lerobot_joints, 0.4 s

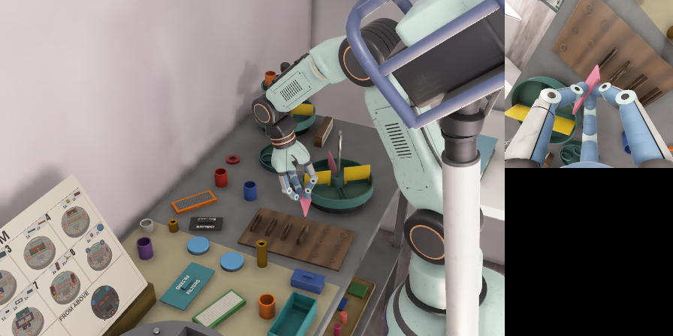R joints 24 14 112 -2 62 -28, 304 -168 118, -31 2 -95, 95 10 -31, 2, tips 0 -9 147, 6 6 146, -7 6 146. Torso joints 222. Base. Camera -8 947 1025, 30 -76 -58, -94 -35 -3
{"j1.pos": 23.9, "j2.pos": 14.1, "j3.pos": 111.9, "j4.pos": -2.4, "j5.pos": 62.2, "j6.pos": -28.2, "grip.pos": 1, "thumb_x.pos": 0.0, "thumb_y.pos": -8.9, "thumb_z.pos": 147.0, "index_x.pos": 5.9, "index_y.pos": 6.2, "index_z.pos": 146.4, "middle_x.pos": -7.0, "middle_y.pos": 6.3, "middle_z.pos": 146.0, "t1.pos": 222.1, "forward.pos": 0.0, "left.pos": 0.0, "turn_left.pos": 0.0}

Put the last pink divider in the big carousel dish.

{"j1.pos": 37.8, "j2.pos": 7.4, "j3.pos": 120.8, "j4.pos": 1.7, "j5.pos": 50.6, "j6.pos": -58.6, "grip.pos": 0, "thumb_x.pos": 0.0, "thumb_y.pos": 1.0, "thumb_z.pos": 141.9, "index_x.pos": -3.8, "index_y.pos": -2.0, "index_z.pos": 139.6, "middle_x.pos": 0.9, "middle_y.pos": -1.6, "middle_z.pos": 140.4, "t1.pos": 222.0, "forward.pos": 0.0, "left.pos": 0.0, "turn_left.pos": 0.0}
